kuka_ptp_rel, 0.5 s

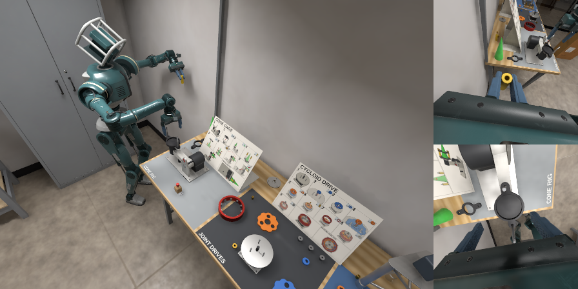R joints 91 44 -81 87 -91 98 82, 523 -247 242, 3 0 -100, -63 -78 -1, 102. L joints 39 73 -16 121 -84 63 -6, 462 248 351, 57 -58 -58, -72 -70 0, 19. Torso joints 481. Base. Camera 893 -1258 1088, -7 74 -67, 99 13 5

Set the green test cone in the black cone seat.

R: PTP_REL {A1 -0.91, A2 -5.73, A3 -2.66, A4 3.13, A5 -11.43, A6 -11.08, A7 -3.88}
R: GRIP(90.8)
L: PTP_REL {A1 -0.67, A2 0.43, A3 -0.06, A4 0.28, A5 -0.03, A6 -0.79, A7 -0.14}
L: GRIP(8.9)
SET_torso({t1 3.2})
